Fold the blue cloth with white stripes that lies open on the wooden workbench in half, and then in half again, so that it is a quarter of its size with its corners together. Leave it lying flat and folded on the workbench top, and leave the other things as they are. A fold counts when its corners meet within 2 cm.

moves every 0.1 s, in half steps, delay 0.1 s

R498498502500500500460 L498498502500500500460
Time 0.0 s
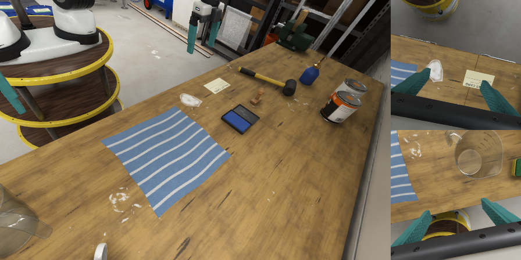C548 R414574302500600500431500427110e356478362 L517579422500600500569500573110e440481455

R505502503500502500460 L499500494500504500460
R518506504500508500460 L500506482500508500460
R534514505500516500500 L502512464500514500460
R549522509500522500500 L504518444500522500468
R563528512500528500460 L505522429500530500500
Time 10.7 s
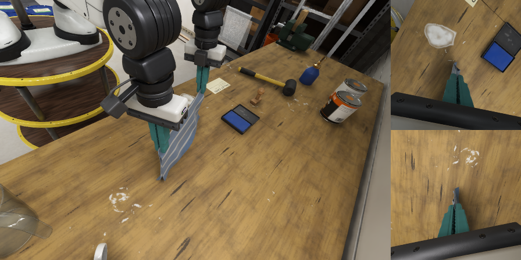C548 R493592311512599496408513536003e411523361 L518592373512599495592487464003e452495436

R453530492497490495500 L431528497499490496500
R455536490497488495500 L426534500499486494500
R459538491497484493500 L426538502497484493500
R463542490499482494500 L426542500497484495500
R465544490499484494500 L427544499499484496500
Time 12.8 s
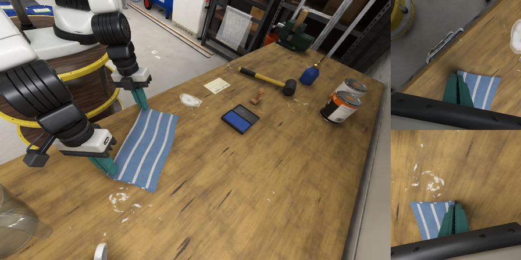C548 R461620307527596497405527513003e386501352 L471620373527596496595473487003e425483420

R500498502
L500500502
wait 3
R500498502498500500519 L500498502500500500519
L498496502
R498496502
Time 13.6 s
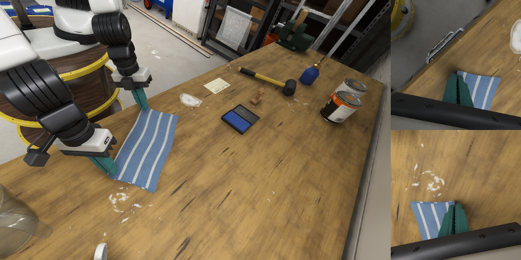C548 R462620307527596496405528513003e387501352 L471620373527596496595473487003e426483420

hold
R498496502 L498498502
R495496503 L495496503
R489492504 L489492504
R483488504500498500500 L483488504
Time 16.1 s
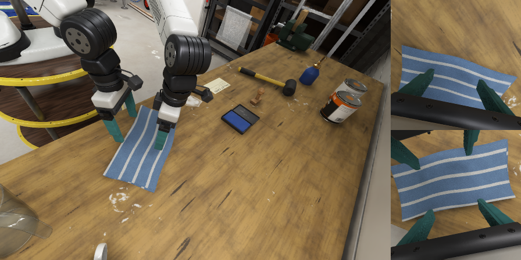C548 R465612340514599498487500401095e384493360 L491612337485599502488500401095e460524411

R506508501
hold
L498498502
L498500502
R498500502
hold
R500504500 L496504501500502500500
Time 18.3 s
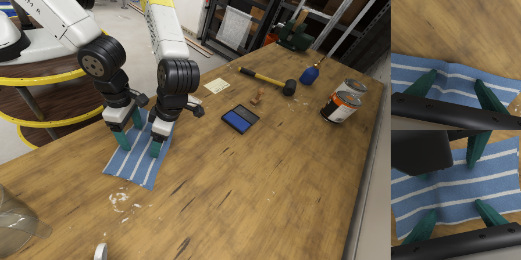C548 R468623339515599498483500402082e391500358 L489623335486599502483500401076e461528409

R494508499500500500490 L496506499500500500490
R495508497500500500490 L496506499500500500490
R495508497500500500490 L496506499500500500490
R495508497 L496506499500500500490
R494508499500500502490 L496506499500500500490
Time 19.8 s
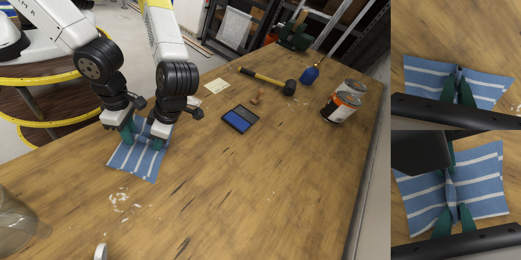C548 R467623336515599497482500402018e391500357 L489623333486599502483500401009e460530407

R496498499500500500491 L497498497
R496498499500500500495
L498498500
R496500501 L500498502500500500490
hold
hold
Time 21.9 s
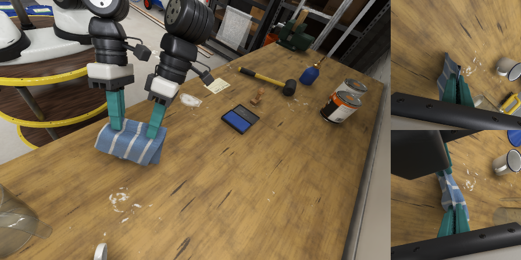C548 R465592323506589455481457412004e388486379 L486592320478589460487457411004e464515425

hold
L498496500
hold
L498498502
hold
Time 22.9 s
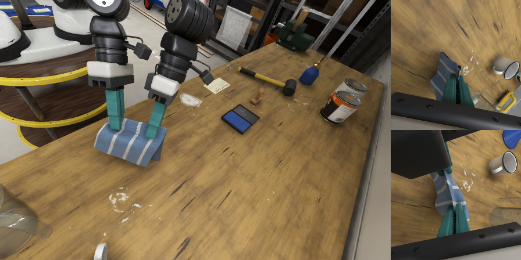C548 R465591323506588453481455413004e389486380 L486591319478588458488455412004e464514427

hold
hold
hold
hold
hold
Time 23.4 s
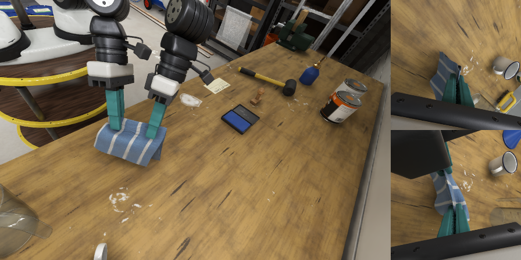C548 R465591323506588453481455413004e389486380 L486591319478588458488455412004e464514427

hold
R498502508 L500500508498500500500e511512506
R501506516498500500500 L501504516496500501500e514510519
R502512529494500501500 L504512529493500503500
R504520538491500502500 L504518538491500502500
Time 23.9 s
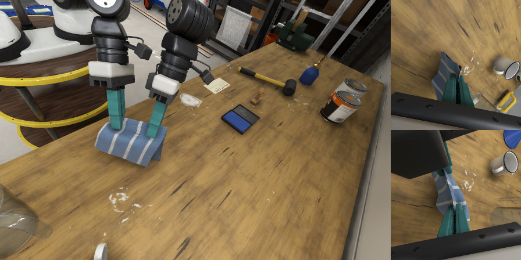C548 R465592324507588453481455413004e389486381 L486592321478587457488454412004e466515429

R506530550489502502500 L508530549489498502500
R506538557487502503500 L508540557487498501500
R508546559485500503500 L507546561485500503500
R508550559485502503500 L510550559485500503500
R508552559485502501500 L508552557487498503500
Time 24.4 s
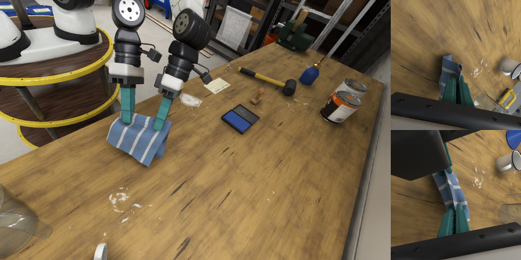C548 R467602338505582444482445418004e398489393 L489601334477582448490445417004e471516446

R506552557485500501500e548542551 L508550557487498503500
R506548557485500503500 L508548557485500501500
R506544557487502503500 L507544555485500501500
R506534550487502501500 L507534551487498503500
R503524542489500502500 L505524542489498502500
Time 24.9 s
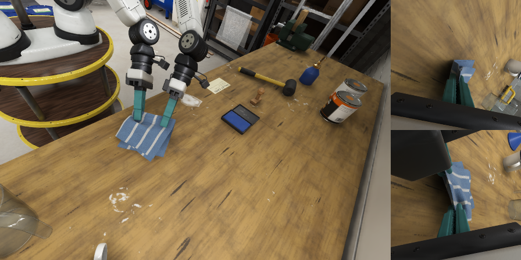C548 R470615353502574433482434427004e409500409 L492616350475574438492434425004e478526466

R502514529494500501500 L504514529492500500500
R500508518496500501500 L501506516496500501500
L500502508
R497500503 L499500504
hold
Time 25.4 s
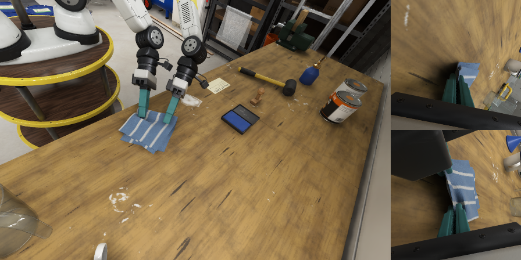C548 R471620361501570428483430431004e413505416 L493620357474570433493430429004e479532475

hold
R498494502500502500518 L498494500498500500518
R498490502500502500534 L498490502498500500534
R496488501 L498488502
R496490501 L498488500
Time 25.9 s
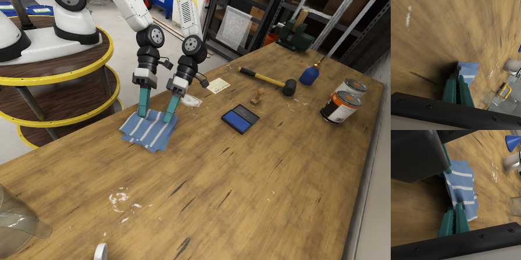C548 R472619361501570429482430431004e413505416 L493619357474569433493429430004e479532476

R498492502 L498492502
R499494504 L497494503
R500492510 L498492510
R500486518500500500526 L501486516502500500526
R500476531502500498500 L506474530504500499500
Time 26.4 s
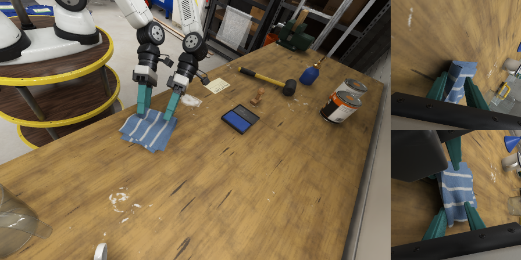C548 R472617363501570428482430431048e412504417 L493617359475569433493429430048e479531477

R497462540508500500500 L510462539507500495500
R489442543518500500500 L520442539516500493500
R479424540527500500500 L528426533524500491500
R469416532529500500500 L535416520527500489500
R462418525526500502500 L540416513526500491500
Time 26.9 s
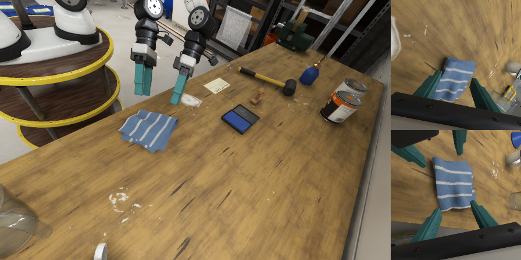C548 R469602373501580440482441421064e402493413 L499602368479579443490440420064e472516478

R461430518522500501500 L538428504520500492500
R465444513516500499500 L533444501516500493500
R472462508510500502500 L523462499511500496500
R481476502506502501500 L513476499
R489488502 L506488499502500498500
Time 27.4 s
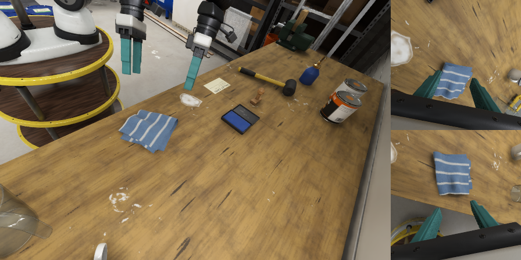C548 R461587377501588453483454413064e386480404 L508587369483588456487454412064e467506467

hold
hold
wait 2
R496498499 L496498499
R497498497
L496498499
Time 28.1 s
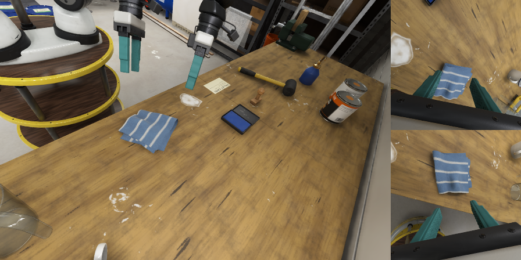C548 R460586377501589454482455413064e385479404 L509586369484589457487455412064e467506466

L496498499
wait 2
R493504492502500500460 L494504490502502498470
R491512484506500499460 L490512479505502497500
R486524468511502498460 L486524462507502495500
R483534457515504499500 L480534451512504492500
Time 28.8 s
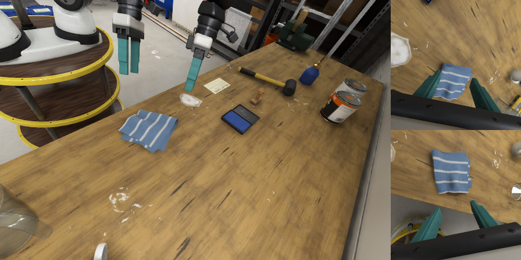C548 R460587375501590456482456412064e384479402 L508587367484590458486456411064e467506464

R482544451517504498460 L476542440516506491500
R480550449521504498500 L475548435519504490500
R478552448523504499500 L477552436521506488500
R480554449525504497500 L477554438523508489500
R481556453529506498500 L477556444525508487500
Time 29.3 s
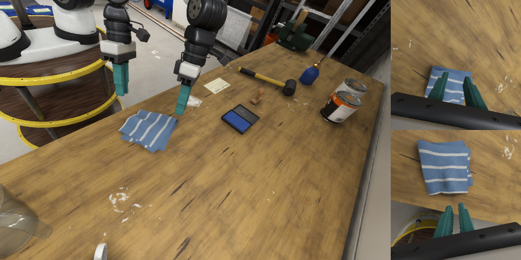C548 R455600362500596472478472406014e385481389 L503600351490596473478472407034e468511443

R483558457531508499500 L480556451528508486500
R488552469529506498500 L486550462525508487500
R492542480525504499500 L489542475523506489500
R494532490515504499500 L494532489514504493500
R495524497 L495524495
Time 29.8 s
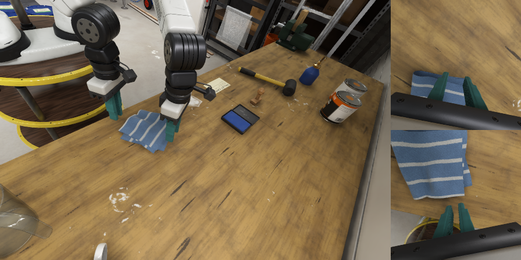C548 R452615352500600498473498404014e387489370 L499615339499600498470497405034e463521417

R497512503 L500512502
L498504502500500500500
hold
R498498500
hold
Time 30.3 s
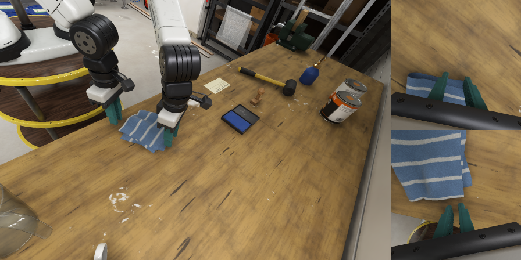C548 R452618352500600500472500404014e387491368 L499618338500600500469500405034e463524414

L498498502
hold
R500498502 L498496502
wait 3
R498510502 L498510502
R498518502 L498522502
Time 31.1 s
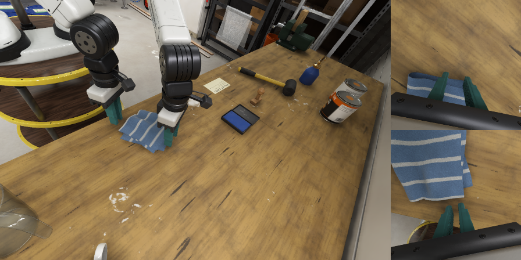C548 R452618352500600500472500404014e388491368 L499618338500600500469500405034e463523415

R500520500 L498524502
R500516500 L498518502
R502512500 L498510502
R502508498 L498506502
R505502497
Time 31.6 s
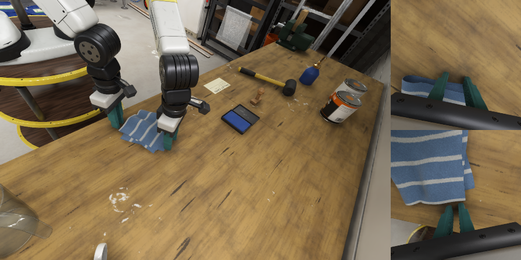C548 R453623352500600500472500404014e390493367 L499623338500600500469500405034e463526414

R505500497
R507500495
R510500494
R511498494
R510498494
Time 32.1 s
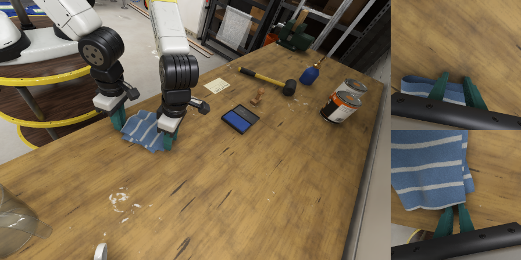C548 R455624350500600500472500404014e392495366 L499623338500600500469500405034e463526414

R510498494
R508498493
R507498495
R505500497
hold
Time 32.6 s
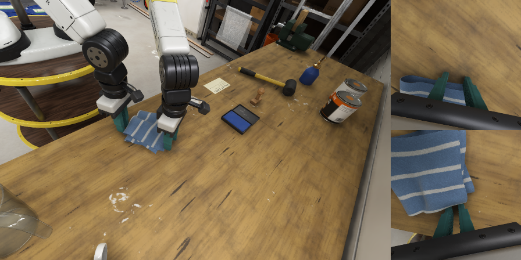C548 R458623348500600500472500404014e393496365 L499623338500600500469499405034e463526414

hold
hold
R500494500
R502492498
R506492499
R506494499
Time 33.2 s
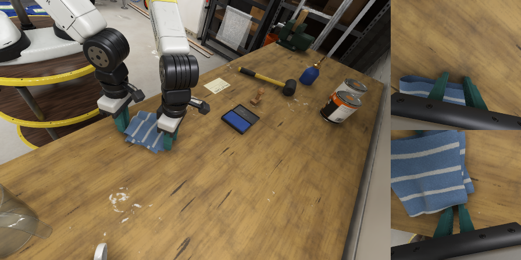C548 R458623348500600500472500404014e393497365 L499623338500600500469499405034e463526414

R506496499
R506498499
hold
hold
hold
R491500502
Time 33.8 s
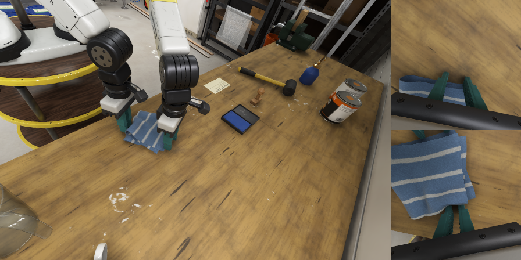C548 R460622348500600500472500404014e394497365 L499623338500600500469499405034e463526414

R485502503
R478502506
R472500508
R467496509 L500496502
R468490505502500500526 L500490500500500500516
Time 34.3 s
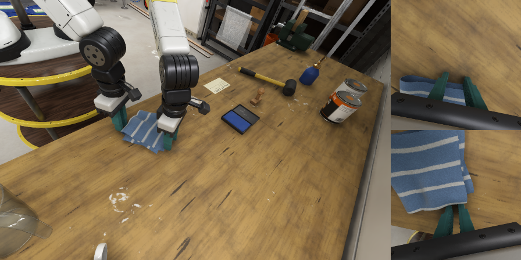C548 R455623349501600500472500404014e392495366 L499623338500600500469500405034e463526414

R474478498 L499476494
R481464494500500500540 L497460485500500500536
R490458488500500500540 L492452478
R499460484500500500540 L487454475
R506468483500500500527 L487466477
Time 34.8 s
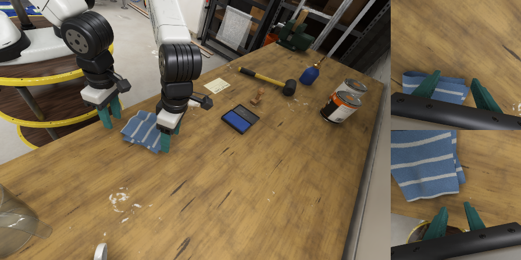C548 R451615347501600500472500404048e385490366 L498615334500600499469499405070e462525412

R505478487 L487476483
R501488494 L491488492
hold
hold
L498498502
hold
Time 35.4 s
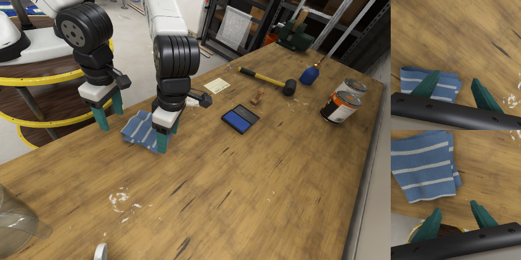C548 R452611345501600500472500404064e384489366 L496611331500600500469500405070e459524409

hold
R510504482495500497466 L480510489499496506460
R525512460490500492460 L461522479497494512460
R539526451488500489460 L453534482497496514460
R547536453490500490460 L452536488497498514500
R538538467492500490460 L461534492497498512500
R521534480493500492475 L472532496498500508460
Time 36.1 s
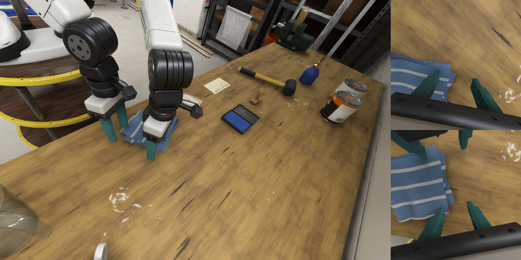C548 R460616335507600493472495404039e389494364 L487618327490599498472495404058e460528407

R508526493 L485522501497500503478
R502518500 L496512501
R500510502 L498508502
R498504500 L498508502
L502508500
